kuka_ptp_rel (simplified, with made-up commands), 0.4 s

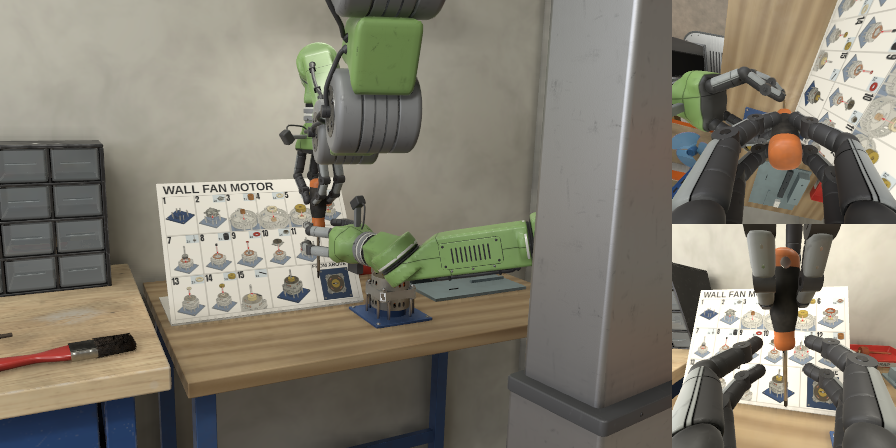R joints -43 -30 47 61 -89 -51 -150, 546 -2 181, 100 0 -1, 0 -100 1, 46, tips 18 -31 147, 18 31 147, -18 31 147, -18 -31 146. L joints -22 23 45 50 107 163 -43, 563 -3 250, 0 0 -100, 99 14 0, 7, tips 19 12 145, 18 -11 145, -18 -10 145, -18 12 145. Torso joints 841. Base. Camera -458 600 423, 83 -52 -19, -53 -85 1

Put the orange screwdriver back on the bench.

R: PTP_REL {A1 1.49, A2 1.62, A3 -0.04, A4 -1.10, A5 -0.69, A6 1.81, A7 -0.72}
R: GRIP(46.3)
L: PTP_REL {A1 -0.02, A2 -0.12, A3 0.15, A4 0.01, A5 -0.07, A6 0.06, A7 -0.04}
L: GRIP(0.0)
